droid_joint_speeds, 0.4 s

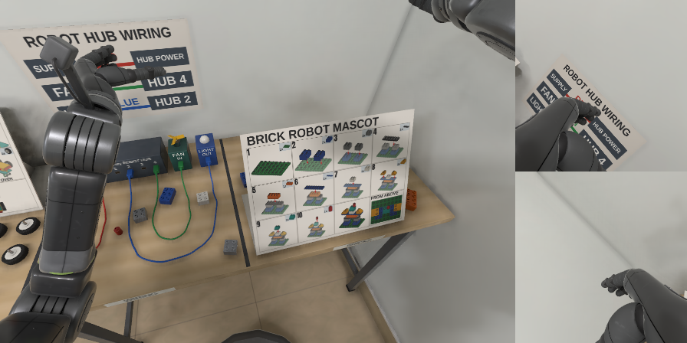R joints 101 56 -53 135 -143 103 -29, 455 -234 535, 90 41 -11, 42 -91 -1, 96, tips 15 -12 123, 21 106 124, 4 106 125, -13 107 122, -28 104 102. L joints 42 15 -22 123 -12 -72 111, 577 146 383, 84 -54 -8, -55 -83 -12, 96, tips 15 12 123, 21 -106 124, 4 -106 125, -13 -106 122, -28 -104 102. Torso joints 283. Base. Head -9 45. Camera 95 -13 572, 66 -11 -74, -16 -99 1

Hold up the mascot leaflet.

[-0.10, 0.25, 0.10, -0.69, 0.58, -0.81, -0.91, 0.00, 0.000, 0.000, 0.000, 0.000, 0.000, 0.000, 0.000, 0.000, 0.000, 0.000, 0.000, 0.000, 0.000, 0.000, 0.000, 0.30, -0.14, -0.17, -0.04, 0.46, -0.41, -0.16, 0.30, 0.000, -0.042, 0.002, 0.000, 0.042, 0.002, 0.000, 0.042, 0.000, 0.000, 0.042, 0.000, 0.001, 0.022, 0.011, 0.000, 0.000, 0.000, 0.000, 0.00, 0.00]
